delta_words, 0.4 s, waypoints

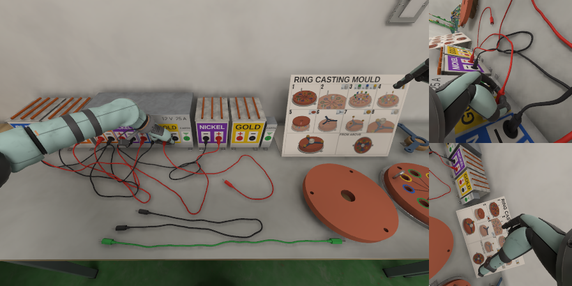R 409 164 287, 27 96 11, -36 0 93, 61, tips 13 -11 103, 13 89 104, 5 37 63. L -197 460 448, -19 91 38, -98 -21 1, 0, tips 18 -32 88, 15 -49 92, 5 -37 53. Base. Head 0 34. Camera 507, 0 72 70, 100 0 0

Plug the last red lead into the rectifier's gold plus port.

R away 1 tipaway 0 close 1t500500500i500500500m500500501 L away 12 tipaway 0t502475480i506527477m500499499 B500500500
